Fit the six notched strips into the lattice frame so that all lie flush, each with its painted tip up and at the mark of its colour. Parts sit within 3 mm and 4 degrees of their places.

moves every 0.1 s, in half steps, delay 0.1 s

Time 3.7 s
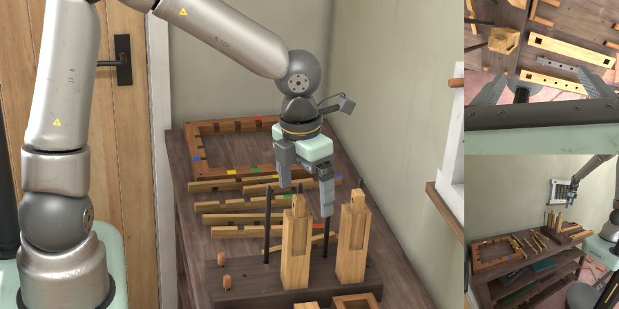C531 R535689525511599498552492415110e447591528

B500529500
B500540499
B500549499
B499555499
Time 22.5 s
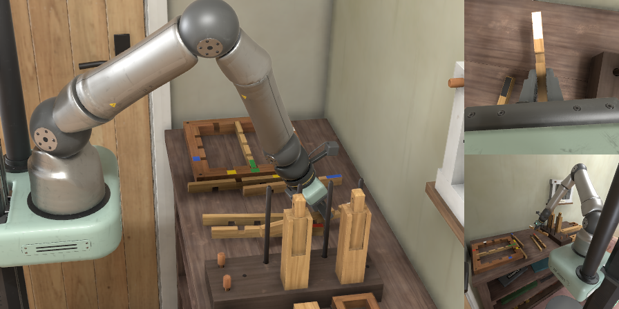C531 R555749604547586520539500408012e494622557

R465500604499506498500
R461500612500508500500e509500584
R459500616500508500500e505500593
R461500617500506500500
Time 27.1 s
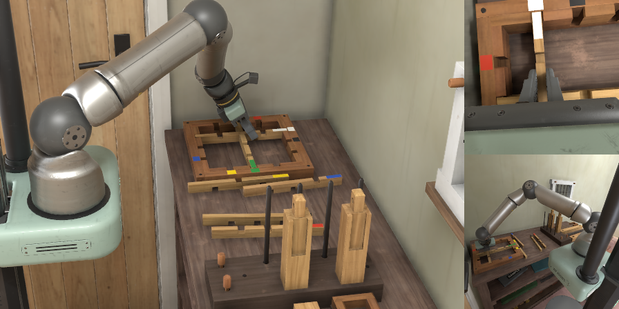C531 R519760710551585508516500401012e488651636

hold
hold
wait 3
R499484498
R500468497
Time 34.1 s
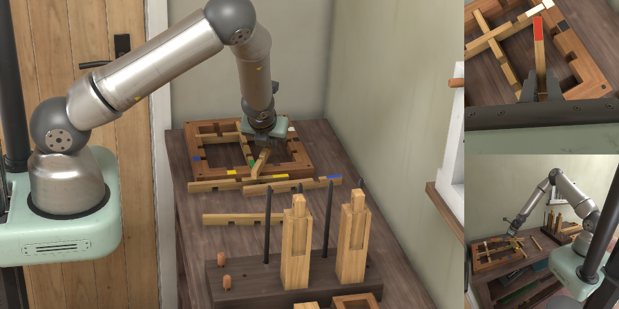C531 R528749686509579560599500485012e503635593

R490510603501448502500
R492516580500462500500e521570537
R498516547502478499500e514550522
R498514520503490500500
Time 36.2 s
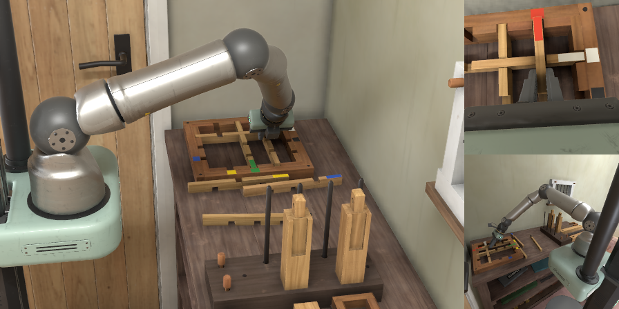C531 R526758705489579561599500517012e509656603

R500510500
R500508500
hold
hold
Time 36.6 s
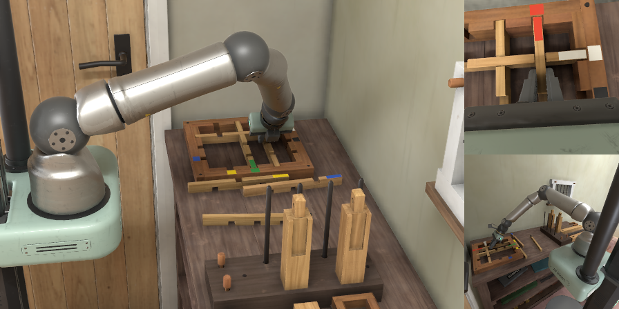C531 R526760705490579561599500517012e509656603

R499504498499500498513
hold
hold
R501498502
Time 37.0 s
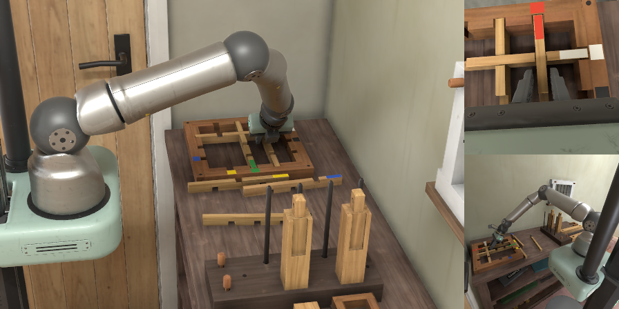C531 R526761705490579561599500517025e509656604

hold
hold
R500498500
R500486500
R502468499
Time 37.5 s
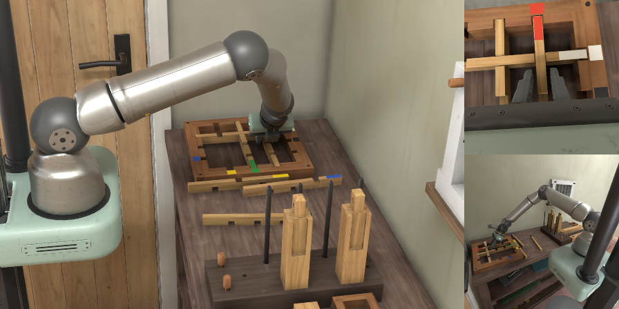C531 R526760705490579560599500517025e509655604

R503450495501504502500
R505440488501510502500
R514454473500524500500
R524478454501542502500
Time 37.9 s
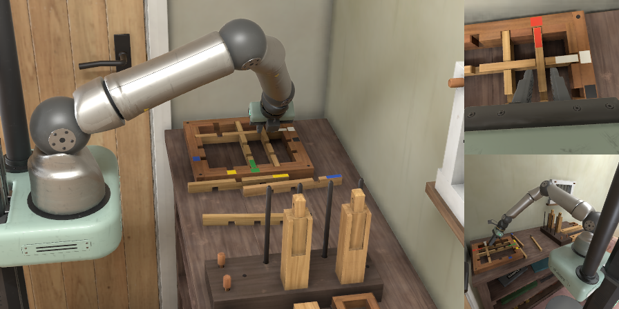C531 R527749703494579562599500510025e506644600

R535492436503556500500
R542498423504566499500
R542500417504572499500
R544500413502572499500e465450517
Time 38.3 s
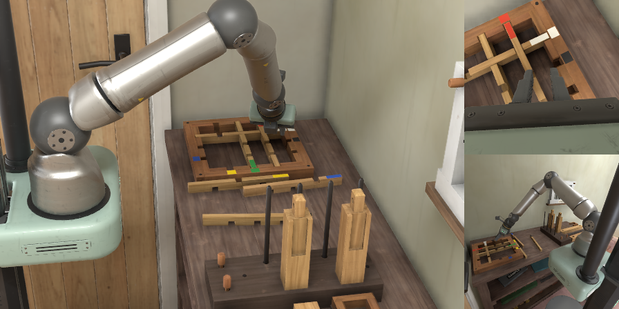C531 R535747688522577560594501466025e501633597

R543500411503572497500e462456527
R543500411502572496500e466468531
R541502410500572497500e470478533
R537504414500568497500e476486533
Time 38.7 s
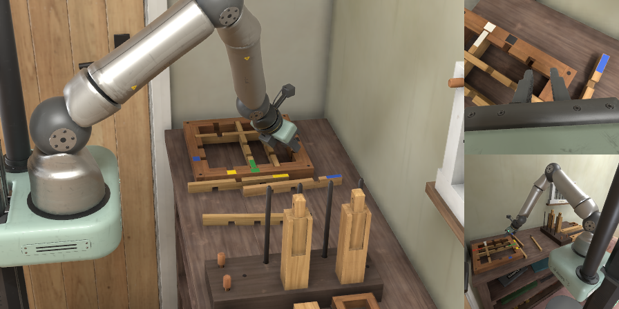C531 R545747668552575541561500421025e494625602

R529514429500558497500
R523522447500544497500
R513524468499526498500
R505516488499510498500
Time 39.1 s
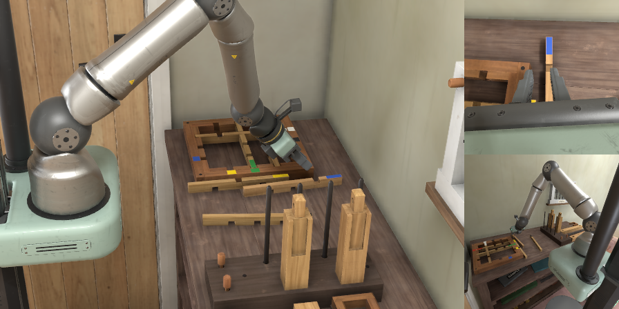C531 R550750653565574518526501403025e493627607

R502510499
hold
R500500500500500500500
hold
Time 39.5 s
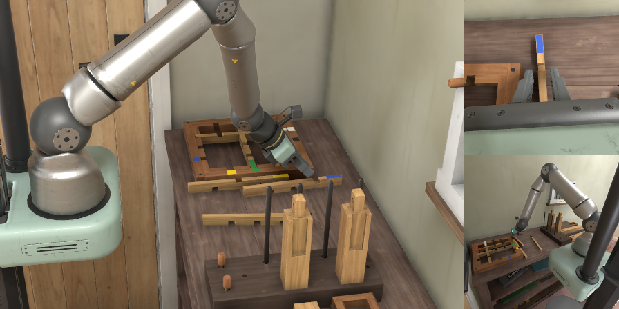C531 R551752652566573516524500403025e494628607

R500502500
R500512503
R500524503
R500534503
R500538500
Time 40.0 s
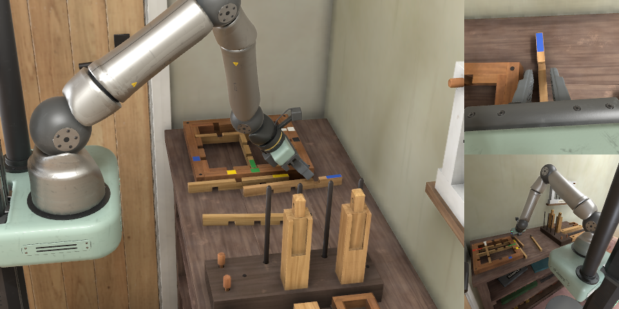C531 R551756652566573516524500403025e496632608

R500530500
R500518500
R498510501
hold
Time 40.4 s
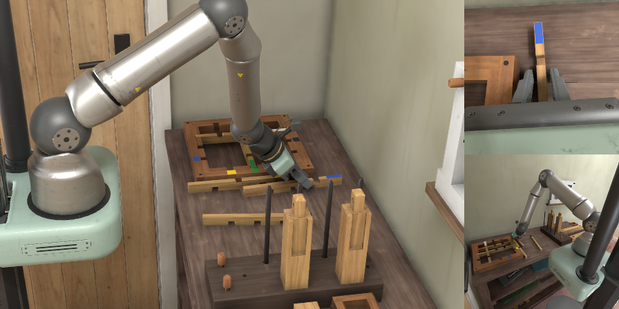C531 R551761652566573516524500403025e499636608

hold
R500500500500500500475
hold
hold
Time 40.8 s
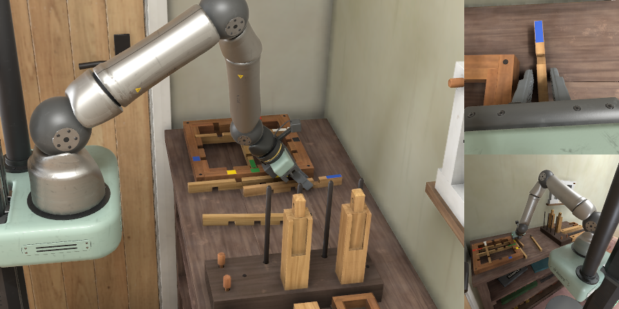C531 R551762652566573516524500403013e499636608

hold
R500498500
R500484500
R500468500
R500452500
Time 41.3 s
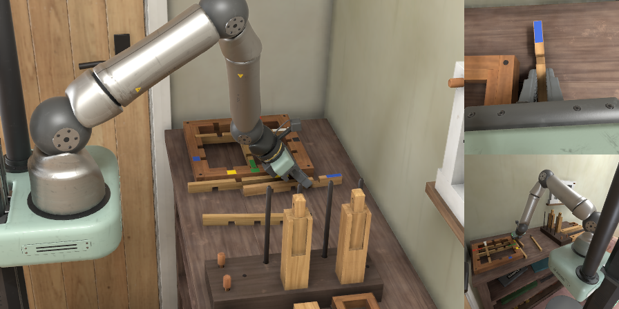C531 R551759652566573516524500403012e497633608

R500444500
R500454500e473462499
R500472500e481476503
R500488500
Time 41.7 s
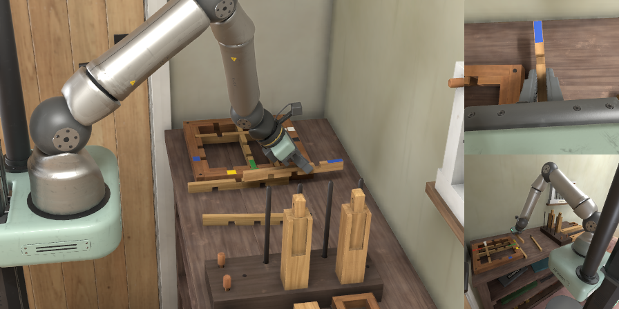C531 R551749652566573516524500403012e492625607

hold
hold
hold
R497500503500492500500
R492500509500480500500
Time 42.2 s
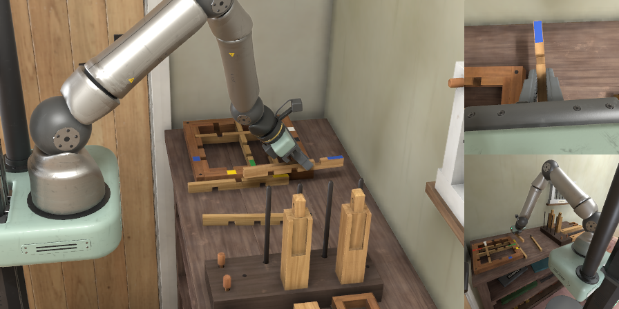C531 R551748653566573517525500403012e492625606

R483500517502462499500
R472500526502444499500
R468500530501434502500
R463500534501428502500
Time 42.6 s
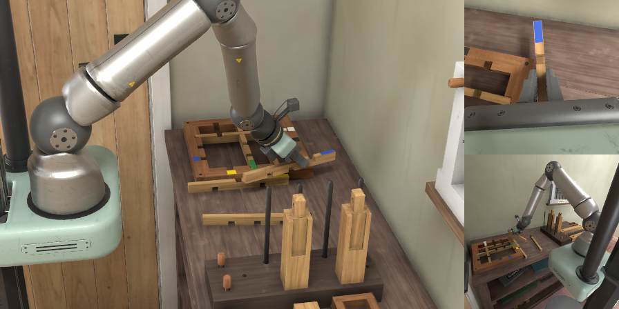C531 R546748657557573537555500416012e497626594

R462500532500426500500
R459500529500424500500
R456500529501424502500
R460498526501426502500
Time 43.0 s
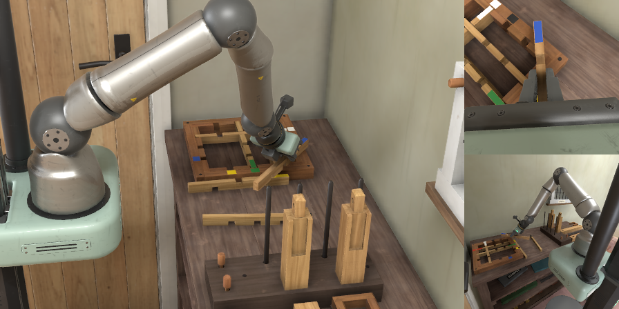C531 R537748664528574562591500459012e505635574

R460498524503426500500
R460498524502424499500
R460498521500426500500e529610454
R459500519501426502500e524602482
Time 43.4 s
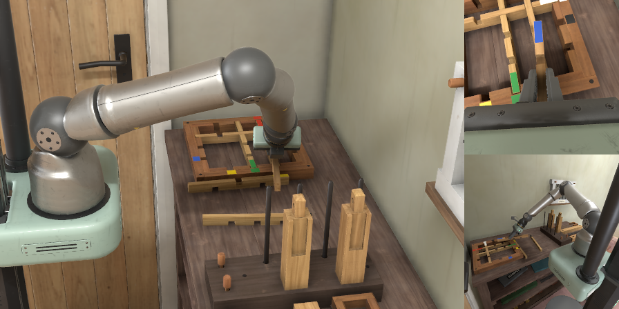C531 R528748669490574567599499515012e512656558

R460500515501426502500e521586519
R459500516500426500500e518566545
R459500516500426500500e514552566
R459500514500426500500e510540580
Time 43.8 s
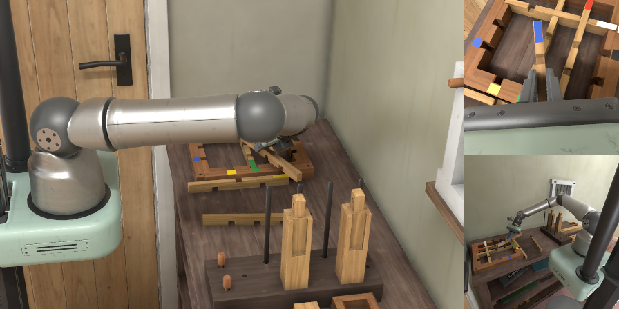C531 R519748673455573551575499566012e516672567

R462500511500426500500e504528588
R464500510497426500500e499524601
R467502510497428500500e493522606
R469504510500430500500e486518601
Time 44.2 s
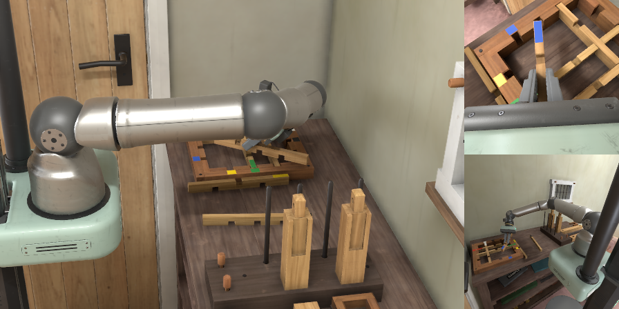C531 R511748676435573519527500596012e516678588

R474510506500440500500e483516585
R481518506499454498500
R490518503500474500500
R496512501500490500500
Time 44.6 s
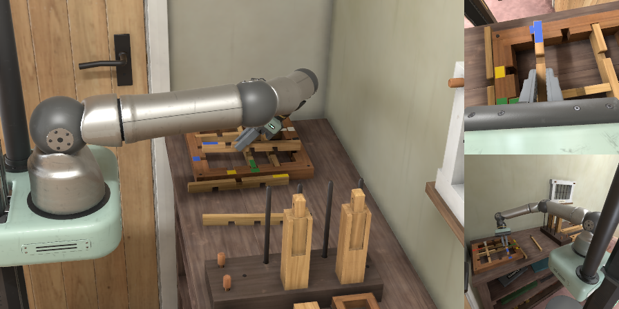C531 R506751678433573491487499599012e513681603

hold
hold
hold
hold
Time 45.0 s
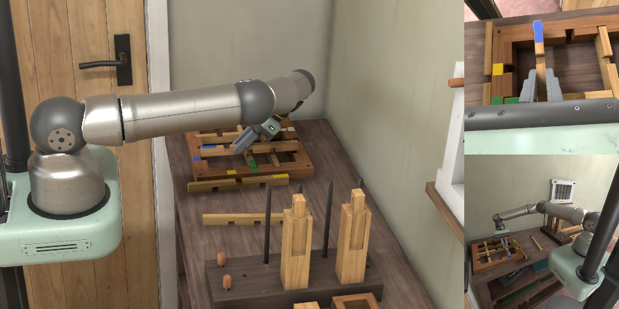C531 R506752677433573490485500599012e513682603

R500502500500498500500
R500506500
R500510500499498498500
R500510500
R498510501
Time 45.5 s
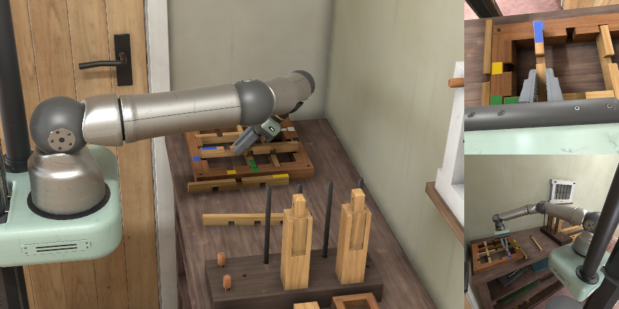C531 R506753677433574488483500599012e512683605

R500510500
R499512498
R499514498
R500510500
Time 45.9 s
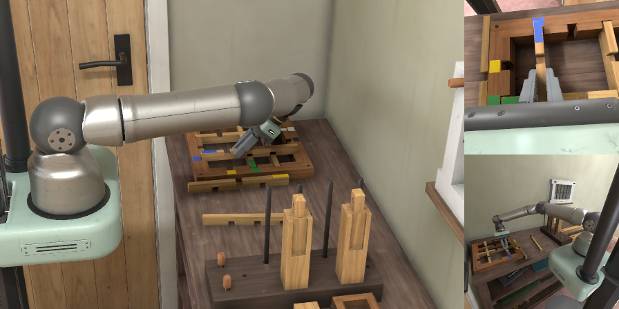C531 R506756677433574488483500599012e512684605

R500510500
R500512500
R500512500
R501510502
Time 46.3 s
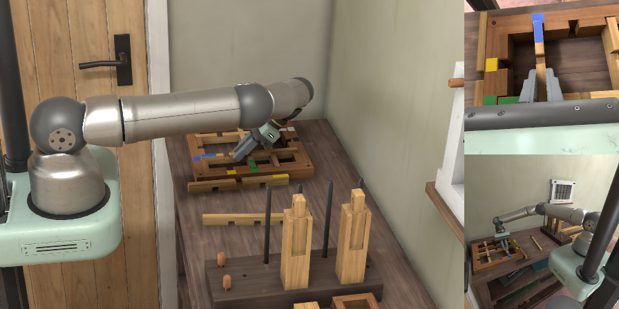C531 R506759677433574488483500599012e512685605

R500508500
R500506500
hold
hold
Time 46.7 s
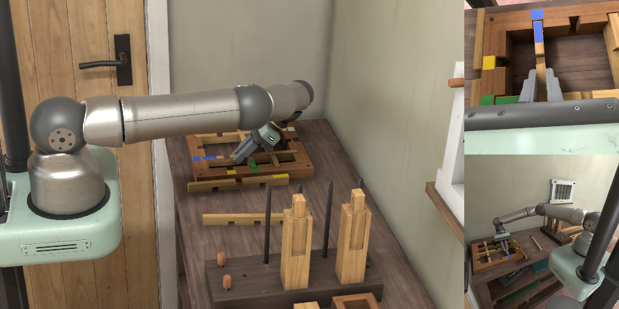C531 R506760677433574488483500599012e512686606

R500500500
hold
hold
hold
R500500500500500500513
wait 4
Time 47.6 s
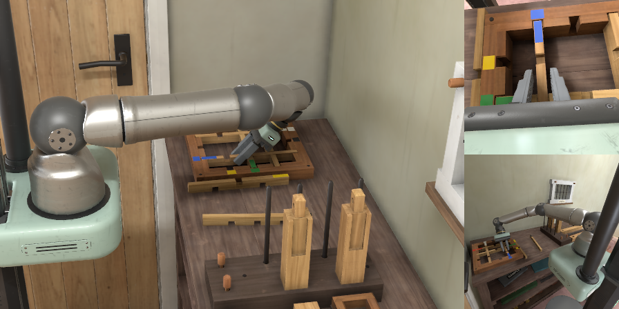C531 R506760677433574488483500599025e512686606

hold
R500488500
R500472500
R499452498500496500500
R496442495500490500500
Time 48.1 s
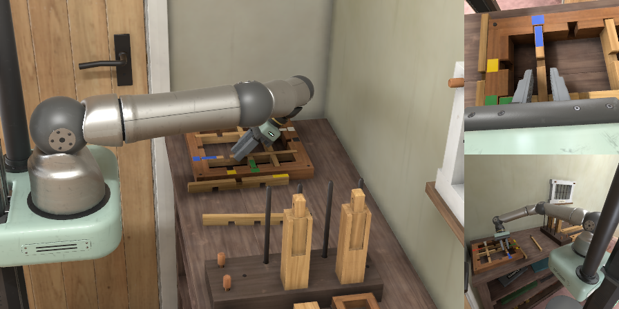C531 R506754677434574488482500598025e512682605

R491456487500476500500
R486478478502460499500e494484518
R482492473500444497500e489492525
R480498467500432497500e487490532
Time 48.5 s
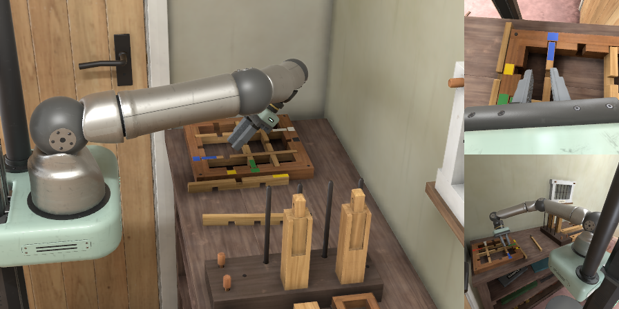C531 R503747673441575470454500589025e511677608

R480500467503428497500e488478529
R482500466503428497500e485458529
R483500467500430497500e479444531
R483500470502430499500e478440527
